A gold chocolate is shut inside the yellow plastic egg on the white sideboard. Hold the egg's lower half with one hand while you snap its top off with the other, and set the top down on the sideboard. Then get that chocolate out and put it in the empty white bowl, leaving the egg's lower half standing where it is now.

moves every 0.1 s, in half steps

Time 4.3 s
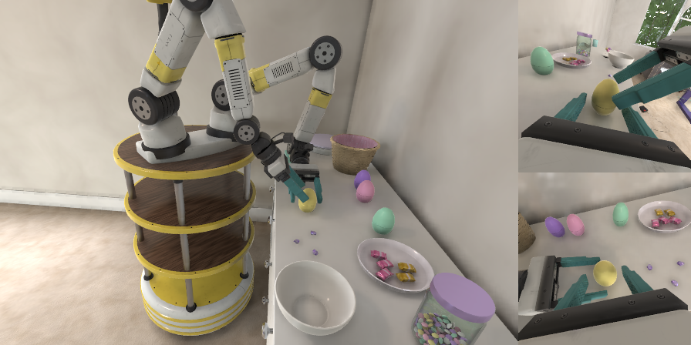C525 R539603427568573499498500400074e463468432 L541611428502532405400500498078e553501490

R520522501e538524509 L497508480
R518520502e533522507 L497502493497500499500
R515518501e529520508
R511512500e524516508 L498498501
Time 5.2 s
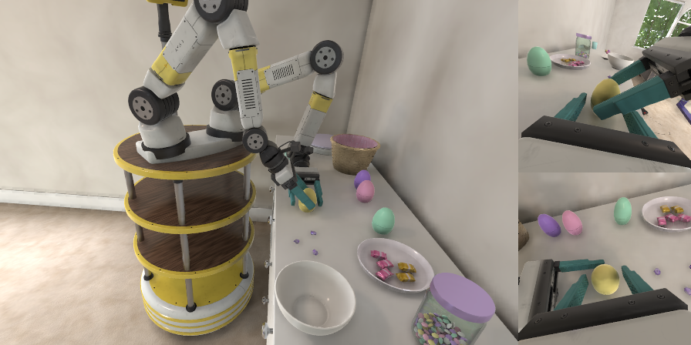C525 R544608427568573499498500400074e473474436 L541612426502530405400500498078e555504489

R497498499499500498460 L498498501500500500460
R497498499499500498460 L498498501500500500460
R496498501500500500460 L498500501500500500460
hold
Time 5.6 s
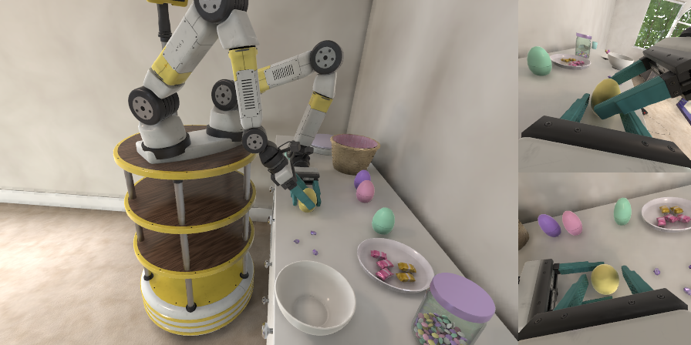C525 R544608427568573498498500400072e473474436 L541612426501530405400500498057e555504489

L497498499500500500460
R498498501500500500460 L497498499500500500490
R498500501500500500490 L497498499500500500490
R498500501500500500490 L497498499500500500490
R498498501500502500490
R497498499500506500500e510502515
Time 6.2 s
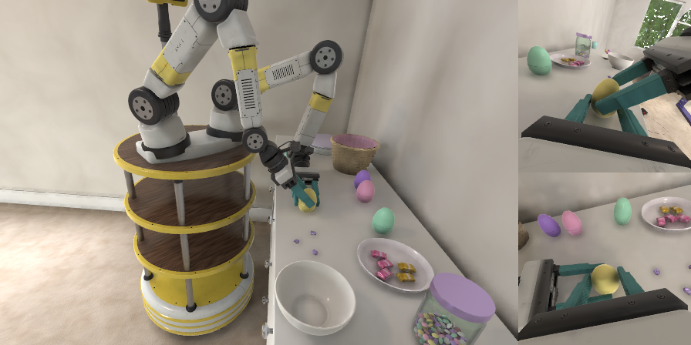C525 R544608427568573498498500400057e473474436 L541612426501531405400499499057e555504489

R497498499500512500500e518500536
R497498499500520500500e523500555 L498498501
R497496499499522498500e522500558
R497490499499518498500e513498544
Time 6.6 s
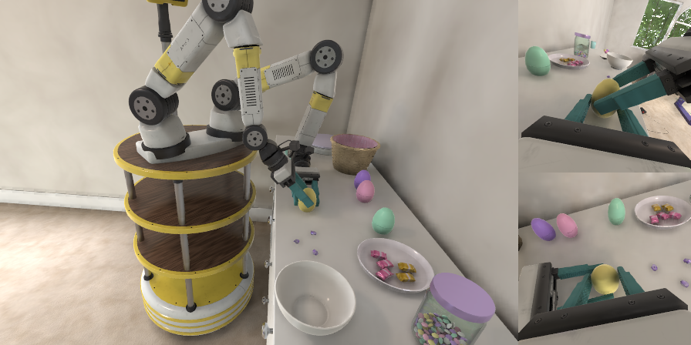C525 R543608427568573491488500401057e476473446 L541611426500531405400499500057e554504489

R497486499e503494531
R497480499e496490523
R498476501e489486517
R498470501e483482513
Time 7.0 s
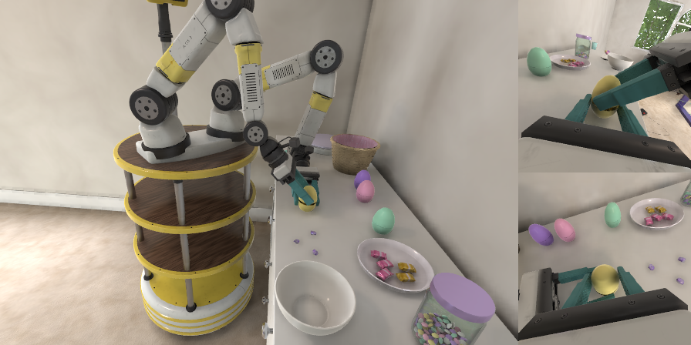C525 R544605426568573488483500401057e476471451 L541611426501530405400499498056e555504489

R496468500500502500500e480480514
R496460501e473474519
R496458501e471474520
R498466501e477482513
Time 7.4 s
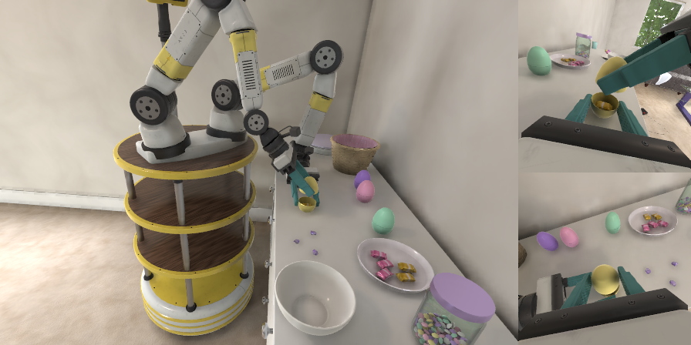C525 R543597427567573488483500402058e470466456 L541612426501531405400499498056e554504489

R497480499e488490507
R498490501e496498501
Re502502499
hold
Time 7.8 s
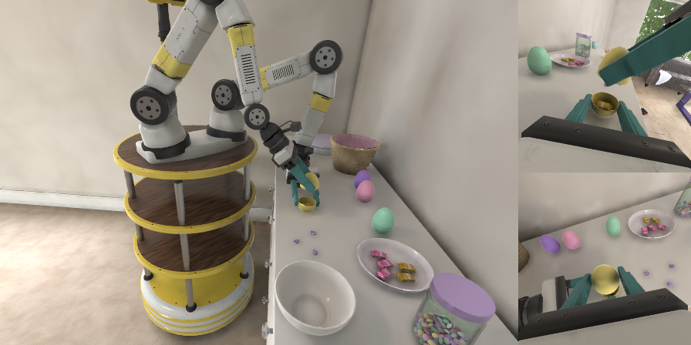C525 R543594427567573488482500402058e468464457 L541612426501531405400499498056e554504489

hold
R503500492501500502490
R513502482501498502490
R526508467501498504490
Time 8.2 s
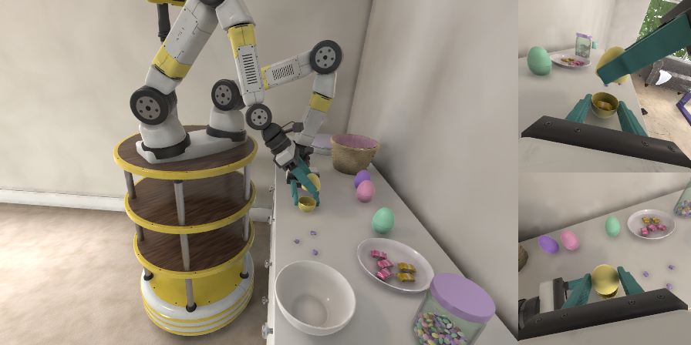C525 R545595425567574488483500401057e469465455 L541612426501531405400499498056e554504489

R538512453501498508500
R548512441502498510500
R554514434502496510500
R552518435502496510500
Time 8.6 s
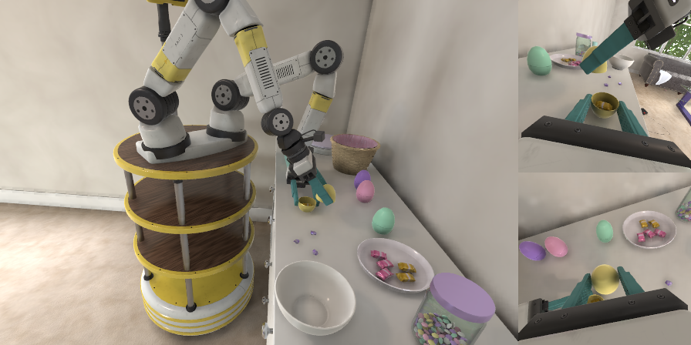C525 R555598413561578491485500401057e471470440 L541612426501531405400499498056e554504489

R547522439501498508500
R532540456501500504500
R518558474501500502500
R507560491
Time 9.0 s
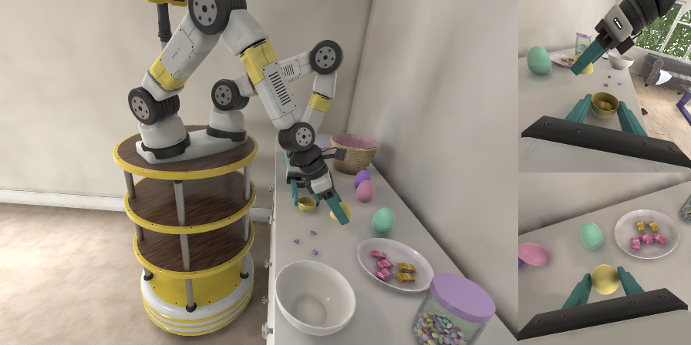C525 R563607402557581492486500401057e474481425 L541612426501531405400499498056e554504489

R500552500
R498536501
R496520501
R496508501
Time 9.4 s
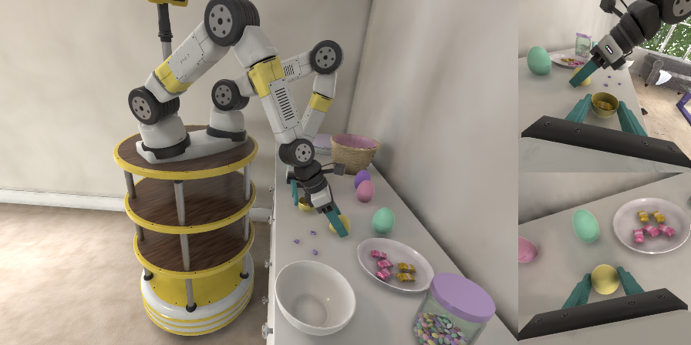C525 R564616402558581492486500401057e481486428 L541612426501531405400499498056e554504489

hold
hold
R498500501500500500525
hold
hold
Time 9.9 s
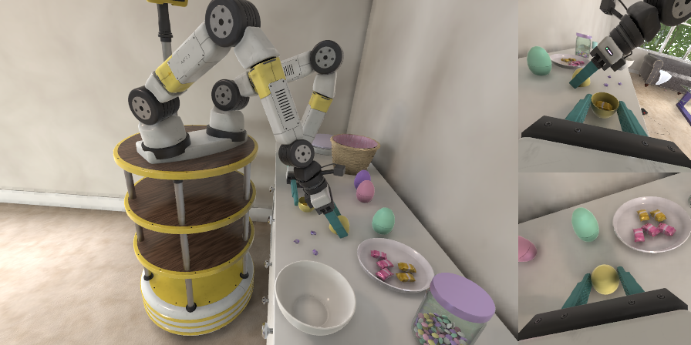C525 R564616402557581492486500401062e481487428 L541612426501531405400499498056e554504489

hold
R498500505
hold
R495494504
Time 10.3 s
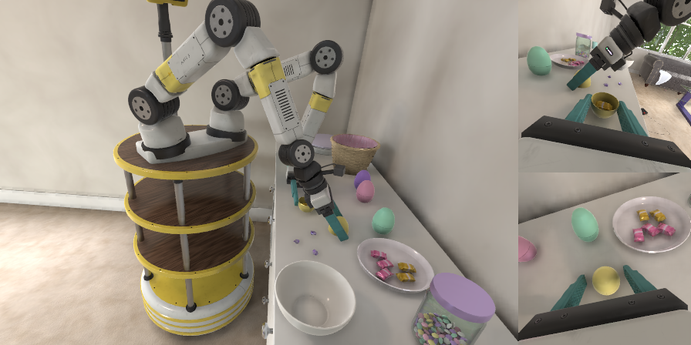C525 R564616402557581492486500401081e481487428 L541612426501531405400499498056e555504489

R491482504
R481462501
R469442503
R455430500
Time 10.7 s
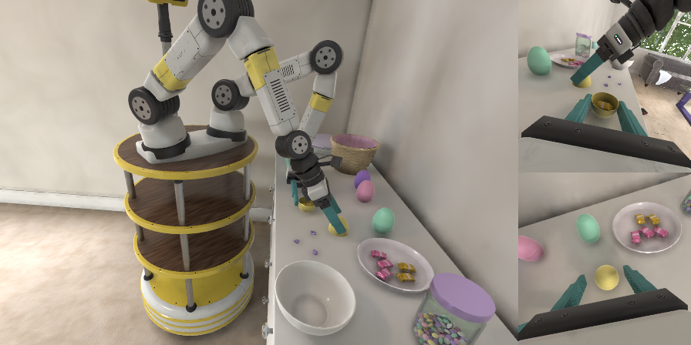C525 R560609402557581492486500401082e475480428 L541612426501531405400499498056e555504489

R441428491501498497500
R426438479500498496500 L498492501502500499500
R414452471500498494500e420460475 L498482501506500498500
R405464465499496492500 L498462501510500498500
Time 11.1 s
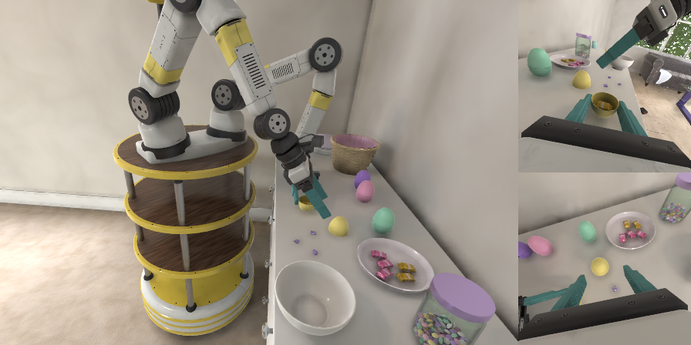C525 R545595398560579492487500401082e458469425 L541610426501532405400500498056e553501489

R401468461501496491500 L497438499515500501500
R401468461501498491500 L494422485521502498500
R401468461499498492500 L491418460524506491500
R401470459499496492500 L489434431522510485500
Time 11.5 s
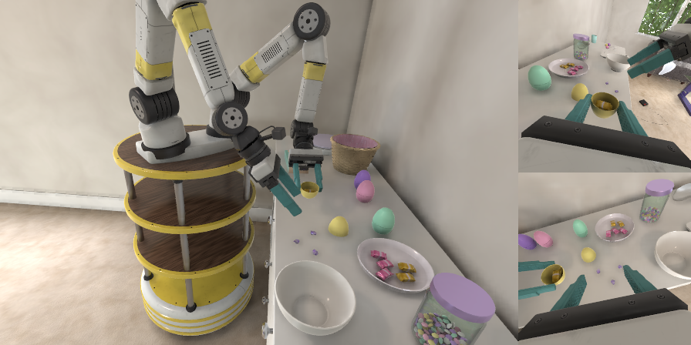C525 R524588390565575493489500401082e440462422 L541595422501545411400503501056e535476491

R403468458501496491500 L488464406516512481500
R403468460501498491500 L487486394509514479500
R403468460499498492500 L486496392507514478500
R403468460499496492500 L486500392506514476500
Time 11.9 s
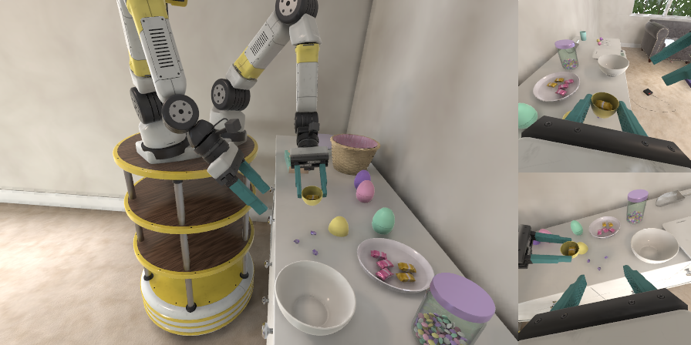C525 R503581381571571494491500400082e425458422 L538590400499554416402517512056e524470483

R401468461501496491500 L486500390506514476500
R408468462499498492500 L486500390507516478500
R419472467499498492500 L486498392507516478500
R437478475500498494500 L487500394506514476500
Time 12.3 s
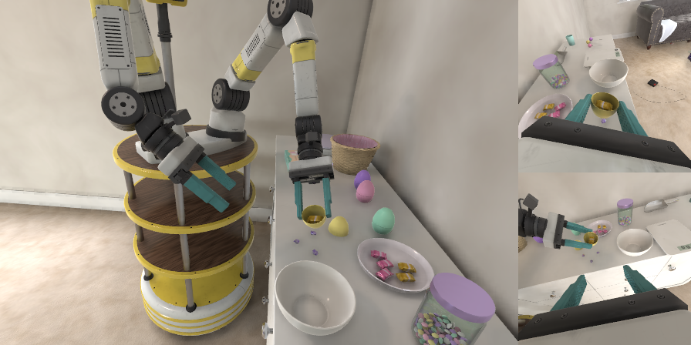C525 R482574372575566495493500400082e415457423 L535590375498558419409532525056e518474470

R458486484500498496500 L487500394506514476500
R478492493 L489500393506514476500
R493496498 L489500393507514478500
L489500399505514479500
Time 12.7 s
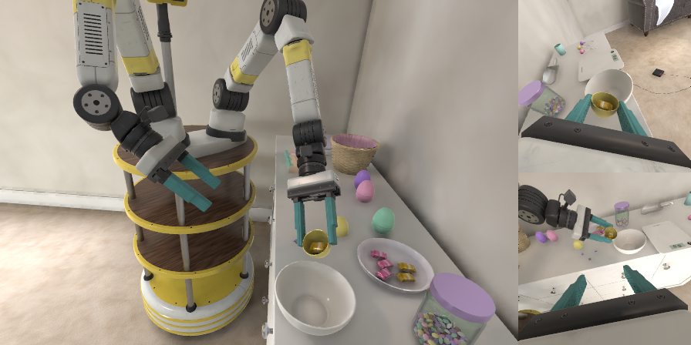C525 R476572370577564496494500400082e413457423 L532591351500562422419546537056e512480458

L491498409504514481500
L494498429503510486500
L498498456502506489500
R500498504 L498498479
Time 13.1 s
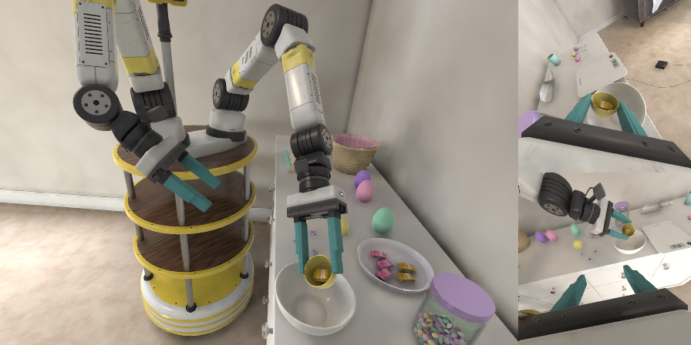C525 R476573370576564496494500400082e413457423 L530591335501565424428553544056e513488451

L498498494
hold
L501500504
hold
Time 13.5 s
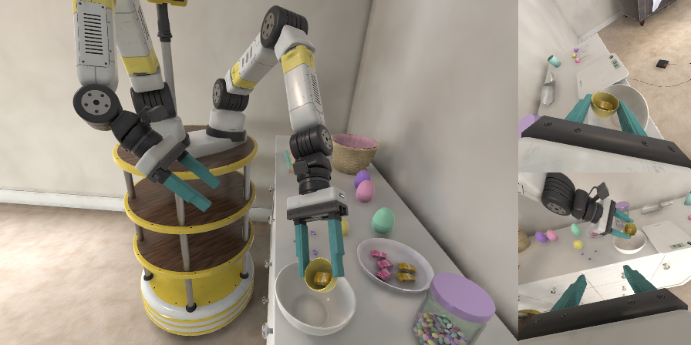C525 R476572370577564496494500400082e413457423 L530591333501564424428554544056e513489451

hold
hold
R503498503 L498498507
hold
hold
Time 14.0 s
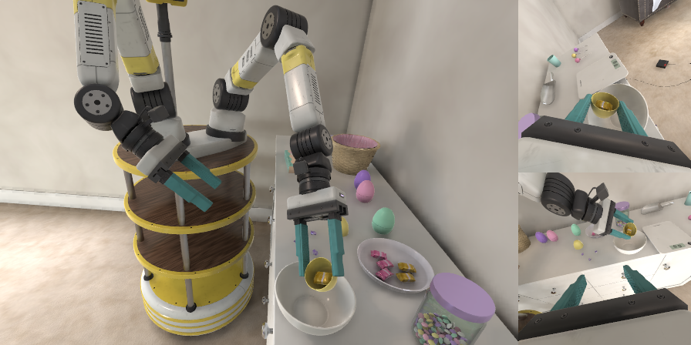C525 R477572370577564496494501400082e413457423 L530591334501564424428554544056e513488451

L500500504
hold
L499500503499502498500
L501502502500504496500
L503504501500508489500
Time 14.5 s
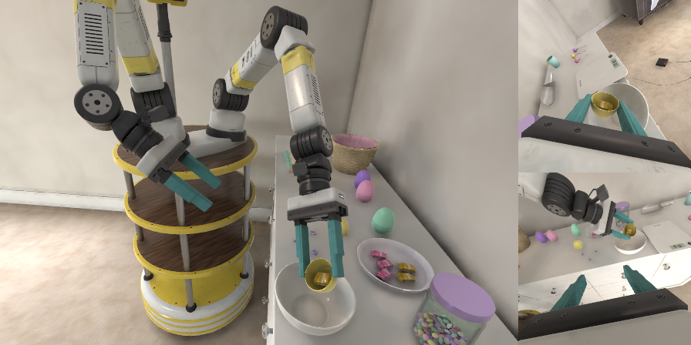C525 R477572370576564496494500400082e413457423 L530591334501565424431556546056e513489451

L504510500500518478500
L504516500499526470500
L508522499501530463500
L507524497501534459500e487522477
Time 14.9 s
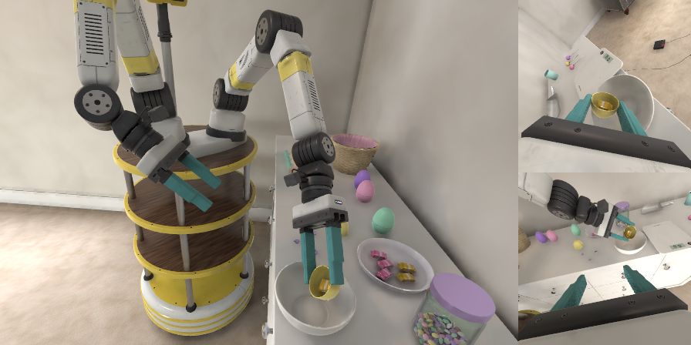C525 R477572370576564496494500400082e413457423 L531596333501565424457569558056e510491447

L506520498500534460500
L506516500499530464500
L500512500500528466500
L496508501502530465500
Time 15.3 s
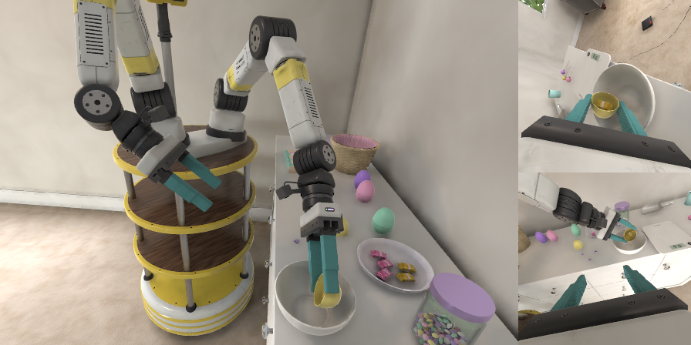C525 R477572370576564496494500400082e413457423 L532599332501564423492576564056e505494443

L493506503502532461500
L490504502501534459500
L490504502500532461500
L493502503500530466500
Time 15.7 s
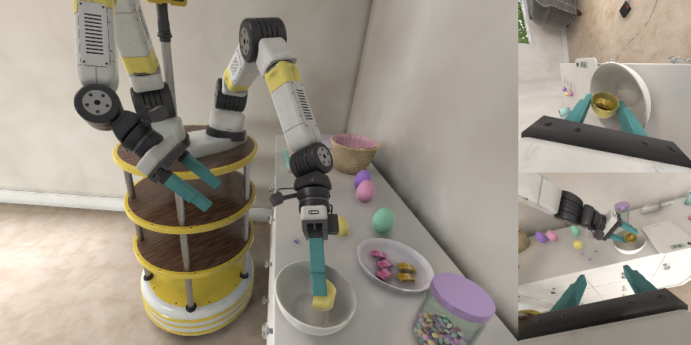C525 R477572370576564496494500400082e413457423 L530601332501565424531573562056e499495440

L493502505500528466500
L494502507501530463500
L494502507501534459500
L494502507501534457500
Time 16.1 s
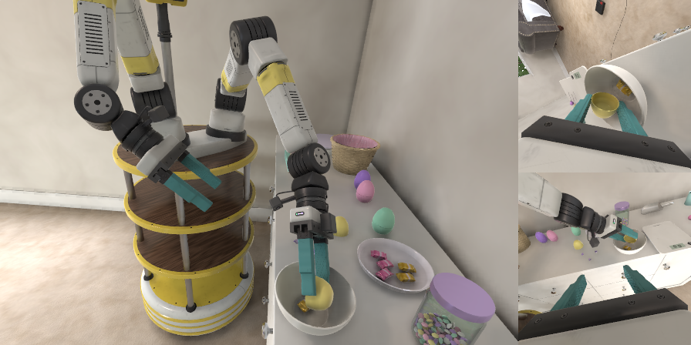C525 R477572370576564496494500400082e413457423 L529601333501565424564558550056e493495437

L492502507500532461500
L494500507501528468500
L498500505500520477500
L498500505501512485500
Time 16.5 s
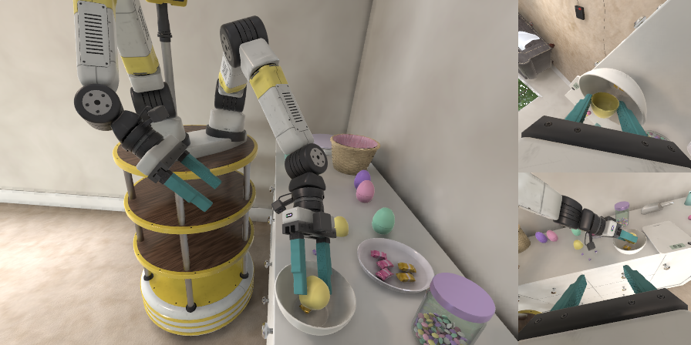C525 R477572370576564496494501400082e413457423 L528602333501564423583542536056e488496435

L500500504500506494500
L499498503499502498500
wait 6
L501498502
hold
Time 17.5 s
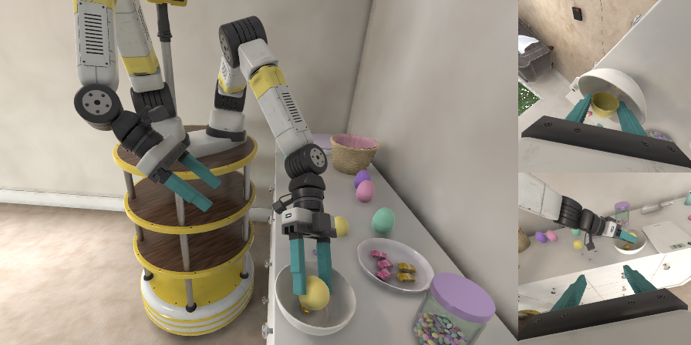C525 R477572370577564496494501400082e413457423 L528602333501564423585540535056e487497435

hold
hold
L501496502500494506500
L503494501499488515500
L504492500499478526500
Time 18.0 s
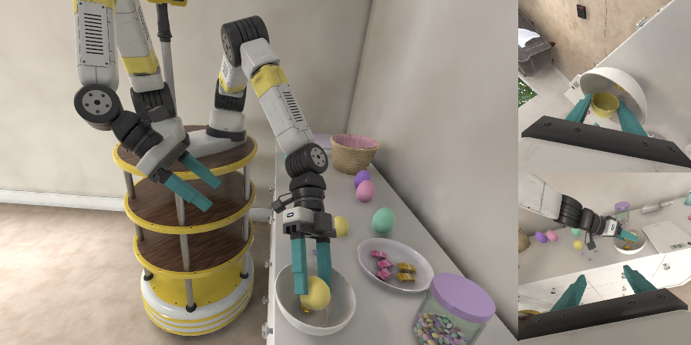C525 R477572370577564496494501400082e413457423 L528601333501564424579547541056e488496436

L506492500498468539500
L506490500499462548500
L508488499500458549500
L508486499498462546500
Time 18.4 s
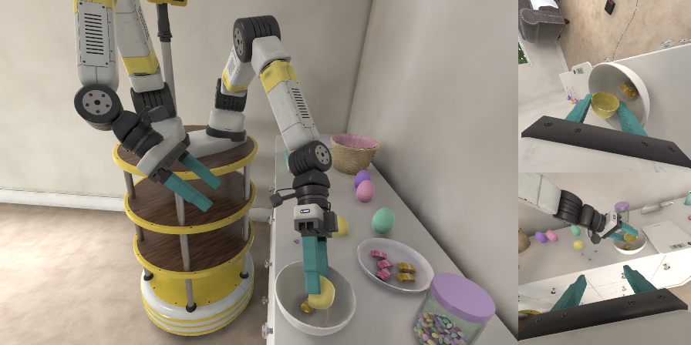C525 R477572370577564496494500400082e413457423 L530599332501565424543569559056e495494439

L506488500499466541500
L510486503499466541500
L510484505497464544500
L508484505498462546500
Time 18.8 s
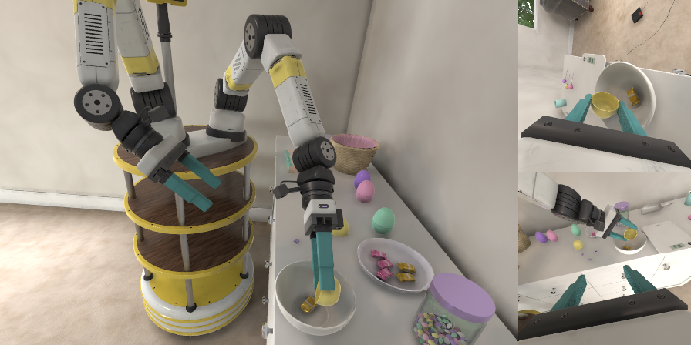C525 R477572370577564496494501400082e413457423 L532597332501564423502577564056e502493442

L504484505500462545500
L500482506500462545500
L497482508498462546500
L492482512497460548500
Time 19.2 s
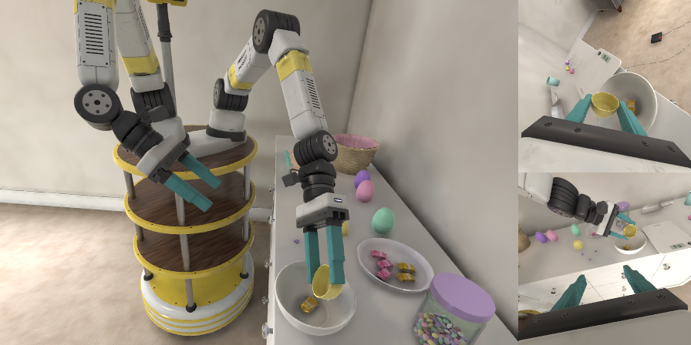C525 R477572370577564496494501400082e413457423 L532593333501564424458570558056e508491446

L489480521498458550500
L495482549497462548500
L500488579495468543500
L508494604494476534500
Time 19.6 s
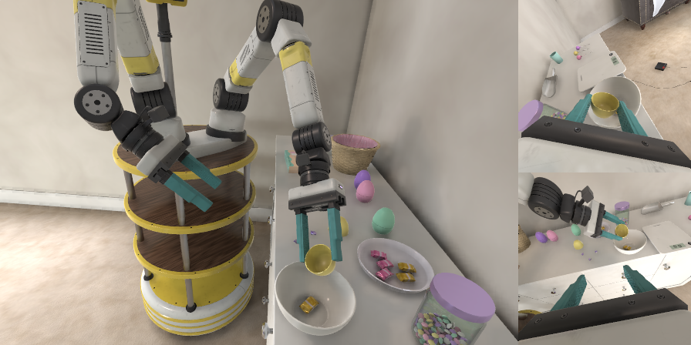C525 R477572370577564496494501400082e413457423 L531590345500562422423550540056e510484453

L511498618493482526500
L513500624492484524500
L514500627492484524500
L514498627492484524500
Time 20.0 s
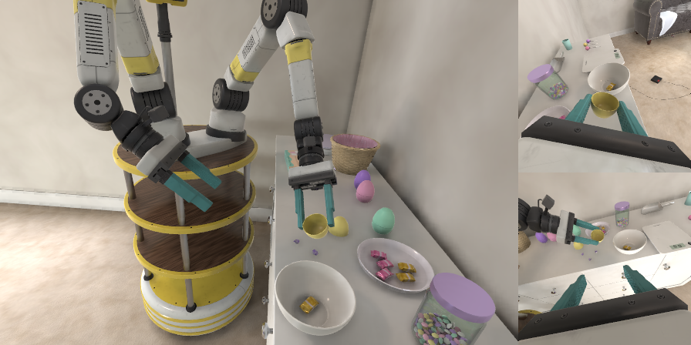C525 R477572370577564496494501400082e413457423 L535590372500558418410536526056e513475465

L514498627492484524500
L514498627492486524500
L514500627493486526500
L514500627493484526500
